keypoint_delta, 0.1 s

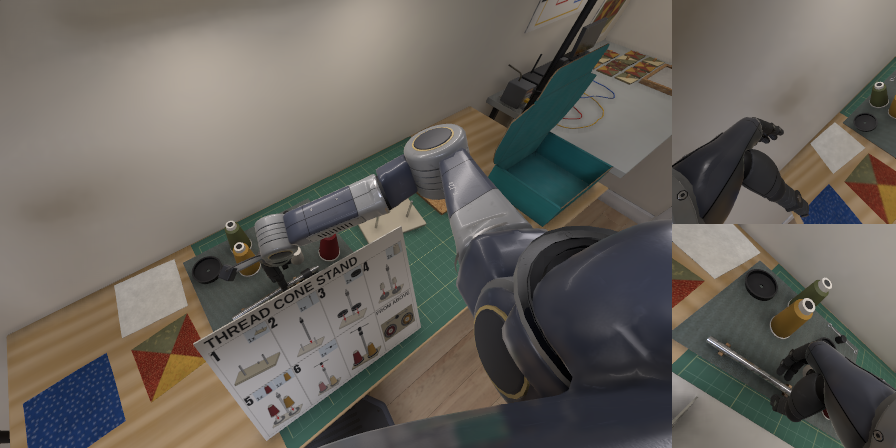R -138 663 299, 20 94 -28, -54 34 77, 29, tips 15 25 124, 24 69 125, 6 69 125, -10 40 66, -21 39 59. L -508 367 157, 0 100 0, 39 0 -92, 96, tips 15 12 123, 21 -106 124, 4 -106 125, -13 -107 122, -28 -104 102. Base. Head -23 54. Camera 738, 0 81 58, 100 0 0

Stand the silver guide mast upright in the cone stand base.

R500504501502498496497501503t500500500i500500500m500500500r500500500l500500500 L500500500500500500500500500 B500500500 E501500
